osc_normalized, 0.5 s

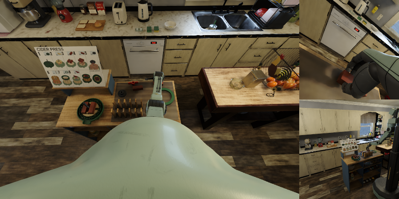R 803 -38 862, 0 0 -100, 100 -6 0, 29, tips 20 33 148, 31 81 149, 8 81 149, -14 49 78. Base. Camera 97 2 1743, 50 1 -87, 3 -100 0

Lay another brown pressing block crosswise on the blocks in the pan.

[-0.051, 0.064, 0.152, 0.000, 0.000, 0.000, 0.78, 0.013, 0.080, -0.036, -0.006, -0.054, -0.015, -0.003, -0.059, -0.023, 0.000, -0.005, -0.021, 0.000, 0.000, 0.000]
